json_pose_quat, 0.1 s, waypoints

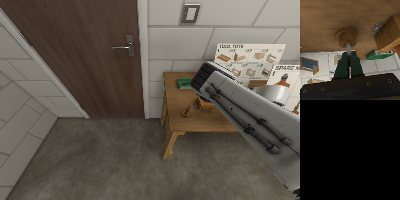R 728 -443 66, 68 -9 -72, 14 99 0, 10. Base. Head -25 50. Camera 512 163 555, 58 -27 -77, -42 -91 0
{"arm": {"position": [0.728, -0.443, 0.066], "rotation": [0.371, 0.064, 0.926, -0.026], "gripper": 0.010}, "base": [0.000, 0.000, 0.000], "head": [-0.429, 0.874]}

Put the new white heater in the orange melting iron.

{"arm": {"position": [0.729, -0.440, 0.116], "rotation": [0.372, 0.064, 0.926, -0.026], "gripper": 0.000}, "head": [-0.431, 0.874]}
